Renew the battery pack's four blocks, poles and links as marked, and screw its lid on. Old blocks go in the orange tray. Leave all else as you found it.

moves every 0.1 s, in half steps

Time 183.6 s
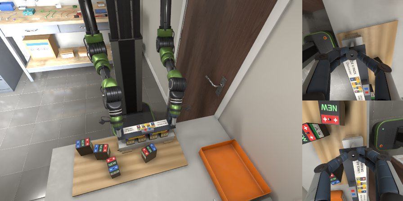C547 R463683362500600500477500597020t500481645i512517646m488519646e425616458 L536683382500600500497500400019t500519644i512483646m488482646e524616485

Lt500485495i500511496m500514495
Rt500510497i500493498m500494498 Lt500489496i500508497m500511496
Rt500503499i500498499m500498499 L499496504t500496499i500503499m500504499
R499494504500504500500t500499500i500501500m500501500 L499494504500502500500t500501500i500499500m500499500
R499492502500516500500t500498500i500502500m500502500 L497492503500516500500t500502500i500498500m500498500
R499492502500534500500t500497500i500503500m500503500 L497492503500532500500t500503500i500497500m500497500
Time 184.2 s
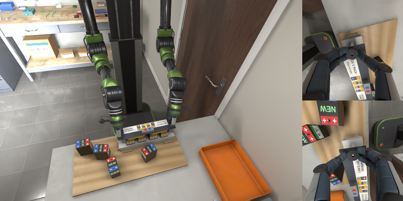C547 R463682362500600500482500598024t500479645i512519646m488521646e425616458 L536682382500600500491500400024t500522645i512480646m488480646e524616485

R499488502500556500500t500496500i500504500m500504500 L499490504501556498500t500504500i500496500m500496500
R499488502500576500500t500493500i500509500m500507500 L499488502502578499500t500508500i500491500m500493500
R499486502500602500500t500494500 L502486501502602501500i500492500m500494500
R500486500499620502500t500495500 L500486500500620500500t500504500
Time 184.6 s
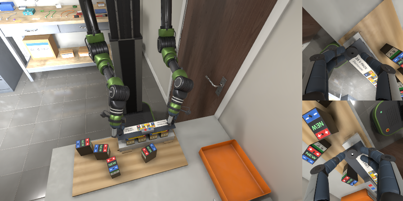C547 R463680362501600501533499594038t500472645i512527646m488527646e428615455 L536680383501600501444502417039t500529645i512473646m488473646e526615482

R501488498499632502500 L500490500499632502500
R501492496499636502500 L499492498499636502500m500499500
R501494496499638502500 L499494498499636502500
R501496496499638502500 L499496498499636502500
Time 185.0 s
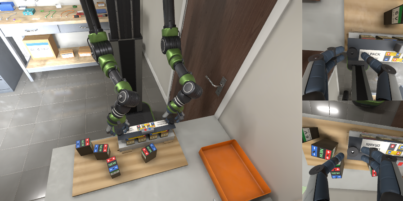C547 R464679361501600500593499538041t500470645i512528646m488528646e436609444 L536679382501600500401501487040t500529645i512471646m488472646e531609469

R501496498499636502500 L499498498502636501500
R499496498500636500500 L499496498502638501500
R499496498502636501500 L499496498502636501500
R499496498502636501500 L498496499502636501500
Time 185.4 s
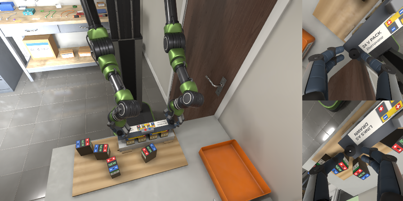C547 R464679360501600499589499455041t500470645i512528646m488528646e442597428 L537679381501600499425501567040t500529645i512471646m488472646e533597452

R500496500502636501500 L498496501502636501500
R499496502500636500500 L499494502500636500500
R496494505500636500500 L499494504500636500500
R496494507500636500500 L498494508500636500500
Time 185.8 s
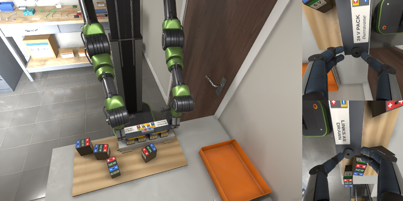C547 R465679359499600499525499403041t500470645i512528646m488528646e441588417 L537679380499600499501501600040t500529645i512471646m488472646e528588443

R495496509501636498500 L497496510501638498500
R497496512501636498500 L499496512501638498500
R497496512501636498500 L499496510501636498500
R499496510501636498500 L501498511501636498500
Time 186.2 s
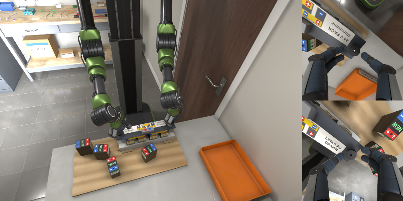C547 R464679360499600500443499418041t500470645i512528646m488528646e432598425 L536679381499600500576501565040t500529645i512471646m488472646e522598452

R499498510501638498500 L502498509501636498500
R499500510501638498500 L502500509501636498500
R497502510500636500500 L500500508498636499500
R498504508500636500500 L500504508498636499500
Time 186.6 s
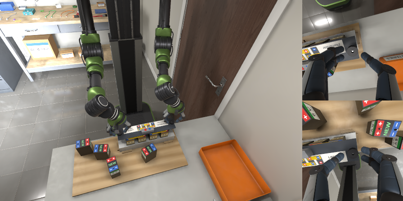C547 R463679362499600501401499489041t500470645i512528646m488528646e425609440 L536679382499600501599501484040t500529645i512471646m488472646e520609468

R498508506498636499500 L498508506498636499500
R499510504498634499500 L501512504498634499500
R501512502498620499500 L501514502498620499500
R502512501498602499500 L502514501498602499500
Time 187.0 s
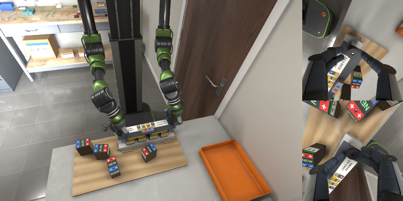C547 R463681362500600502423499564041t500470645i512528646m488528646e423615453 L536681383500600501558501418040t500529645i512471646m488472646e521615481

R502510501496576499500 L500508500498578499500
R500504500498556499500 L500502500498556501500
R499500502498532501500 L499500502498532501500
hold
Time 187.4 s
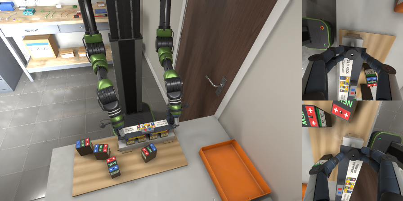C547 R463682362500600500448500585041t500470645i512528646m488528646e423616457 L536682382500600500528500404040t500529645i512471646m488472646e522616485

hold
R499498504500500500500 L499498502500500500500
hold
Rt500504500i500497500m500497500 Lt500497500i500503500m500504500
R499500502t500510500i500490500m500490500 Lt500490500i500511500m500510500
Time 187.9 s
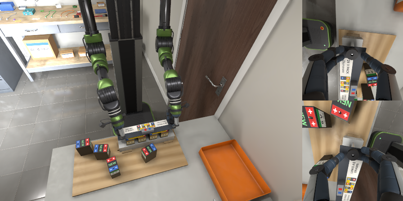C547 R463682362500600500448500585038t500472645i512527646m488527646e423616457 L536682382500600500528500404038t500528645i512473646m488474646e523616485

R499500502500498500500t500510498i500493499m500493499 L501500502500498500500t500490498i500507499m500508499
R499500502500496500500t500502500i500499500m500499500 L501500502500496500500t500499500i500501500m500502500
R499498502500494500500t500499501i500497501m500496501 L501498502500494500500t500498500i500502500m500501500
R499498504500484500500t500498501m500497501 L499498504500484500500t500484494i500513496m500513496
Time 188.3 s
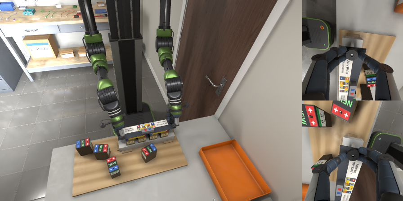C547 R463683362500600500446500584028t500477645i512522646m488521647e423616457 L537682382500600500531500405026t500522645i512478646m488479646e523616485

R499498504500470500500 L499498504500470500500t500468484i500526490m500525490
R499498502500452500500t500511497i500493498m500493498 L499498504500450500500t500463477i500530486m500531485
R499498502500434500500t500526489i500483493m500483493 L499498504500432500500t500467480i500526488m500526487
R499498502500412500500t500529486i500479491m500480491 L499498504501412498500t500469483i500524490m500525489
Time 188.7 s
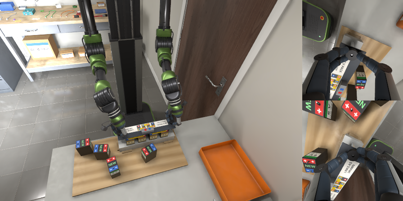C547 R464683362499600500422499562019t500481644i512518646m488517646e423616455 L537683382499600501560501420017t500518643i512483645m488483645e522615483

R499498504500394500500t500519492i500485494m500485494 L499496504501394498500t500471485i500522491m500523490
R499496504501384498500t500515494i500488496m500488496 L499496504501384498500t500473486i500521491m500522490
R499496504501382498500 L499496504501380498500t500474487i500520492m500521491
R499496504501380498500 L499496504501380498500
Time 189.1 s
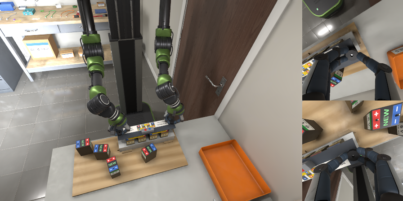C547 R464683362499600500400499496019t500481644i512518646m488517646e424612446 L537683383499600501598501478018t500518643i512483645m488483645e520612473

R499496504501380498500t500515495 L499496504501380498500t500475488i500519492m500520492
R499496504502380501500 L499496504501380498500
R499496504502382501500t500514495i500489496m500489496 L499496504501380498500t500476489i500519493m500519492
R499496504502382501500 L497496503501380498500
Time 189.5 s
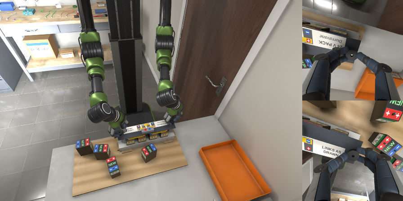C547 R463683362499600499430499429019t500481644i512518646m488516646e428604432 L537683383499600499587501550018t500518643i512483645m488483645e520604460

R499496504502382499500t500513495i500490496m500490496 L497496503502380501500
R499496504502382501500i500490497 L499496504502380501500
R499496504500382500500t500512496m500491497 L499496504502380501500
R499496504500382500500 L499496504502380501500t500476489i500517493m500518493
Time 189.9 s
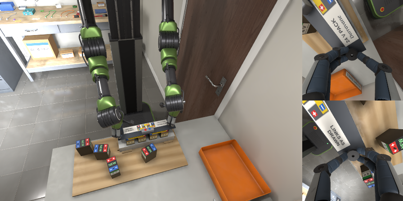C547 R463683362500600499496499400019t500481644i512518646m488517646e435594421 L536683383500600499530501595018t500518643i512483645m488483645e524594448

R499496504500382500500 L497496503502380501500
R499496504502380501500 L497496503500380500500
R499496504502380501500 L499496504499380502500
R499496504500380500500 L499496504499380502500
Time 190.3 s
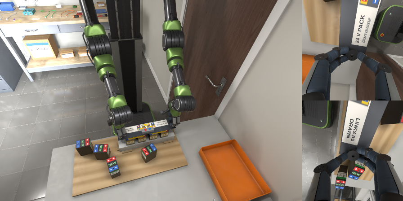C547 R463683362501600500565500424019t500481645i512518646m488517646e441591420 L536682383501600499458501591018t500518643i512483645m488483645e530591445

R499496504500382500500 L499496502499380502500
R499496504498382501500t500511496i500491497m500491497 L499496502499380502500
R499496504498382501500 L499496502499380502500t500477489
R499496504498380501500i500492497m500492497 L499496502499380502500
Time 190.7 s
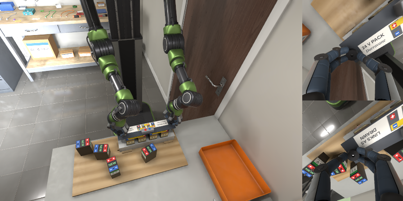C547 R463683362501600500599499488020t500481645i512518646m488517646e441600432 L536682383501600500408501538018t500518643i512483645m488483645e533600456

R499496502500380500500 L499496502499380502500
R499496502500380500500 L499496502498378501500
R499496502498382499500 L499496502498378501500
R499496504498382499500 L499496502498380501500
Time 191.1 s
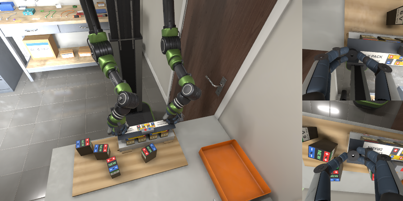C547 R463682362500600501581499558020t500481645i512518646m488517646e436609444 L536682382501600501406501465018t500518643i512483645m488483645e531609469

R499496504498380499500 L501496502498380501500
R499496504499380498500 L501496504498380499500
R499494504499382498500 L501494504498382499500
R499494502497396497500 L499494504496394499500
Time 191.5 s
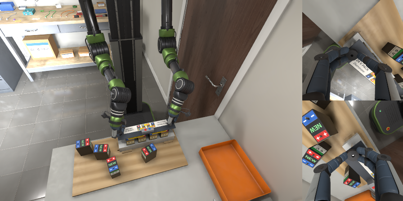C547 R463682362499600502521498598020t500481645i512518646m488517646e429615454 L536682382500600502454502411018t500518643i512483645m488483645e527614481

R499492502497412497500i500492497m500491496 L499494502496410499500
R501492502497432497500 L499494502496432499500
R501494502499450498500 L499496502498450499500
R501496502499472498500t500514495i500490497m500490497 L499498502498470499500
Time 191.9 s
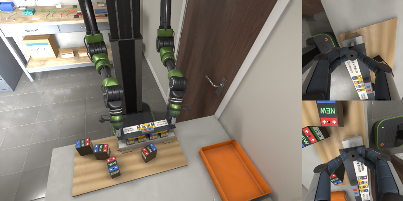C547 R463681362499600500480500598019t500481645i512518646m488517645e425616458 L536681382500600500494500400018t500518643i512483645m488483645e524616485

Rt500515494m500489496 L499498502
R499498502501496498500i500489496m500488496 Lt500478490
hold
hold
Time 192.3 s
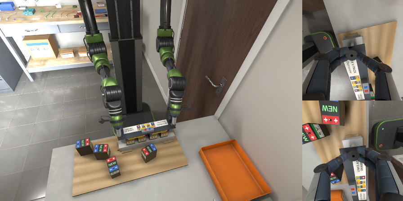C547 R463681362500600500477500597019t500482644i512518646m488517646e425616458 L536681382500600500497500400018t500518643i512483645m488483646e524616485

hold
R499492502 L499492502
R499484502 L499484502
R499476504 L499476502
R499472504 L499472504
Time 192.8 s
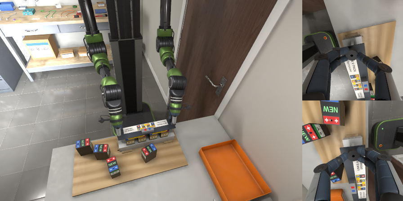C547 R463679362500600500477500597019t500482644i512518646m488517646e424616458 L536679382500600500497500400018t500518643i512483645m488483646e524616486

R499472502 L499470502
R499474502 L499474502502500501500
R499482502 L499482502
R499490502
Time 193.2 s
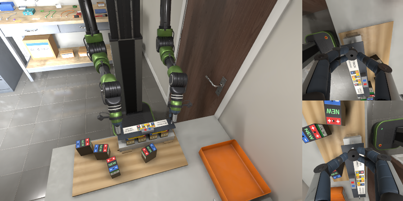C547 R463675362500600500477500597019t500482644i512518646m488517646e424616458 L536675382500600501497501400018t500518643i512483645m488483646e524616486

hold
hold
hold
B505500500
B514501500
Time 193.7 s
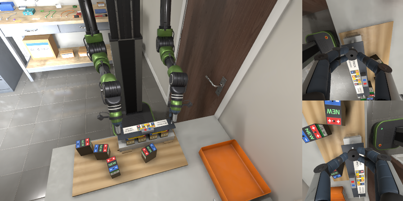C547 R463674362500600500477500597019t500482644i512518646m488517646e424616458 L536674382500600501497501400018t500518643i512483645m488483646e524616485

B524502500
B533503500
B540504500
R504502495 B546504500
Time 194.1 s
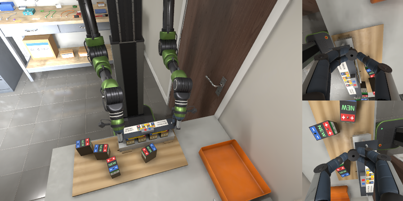C547 R468675349500600500477500597019t500482644i512518646m488517646e429616445 L541674370500600501497501400018t500518643i512483645m488483646e529616472

B549504500
B550504500
B549505500
B547504500
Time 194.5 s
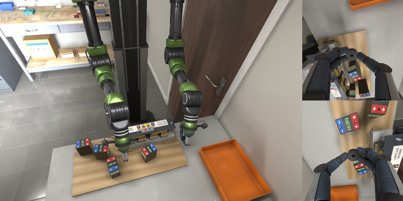C547 R476675328500600501477499597019t500482644i512518646m488517646e437616424 L549675348500600501497501400018t500518643i512483645m488483646e537616452

B542504500
Lt500479491 B536503500
B528502500
L498496506 B519501500
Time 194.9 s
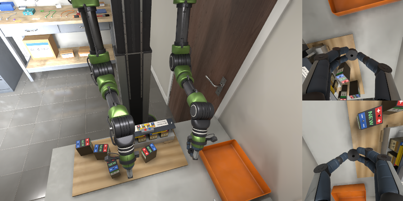C547 R482675312500600501477499597019t500482644i512518646m488517646e443616409 L555675333500600501497501400018t500518643i512483645m488483646e542616437

B509501500
hold
hold
hold
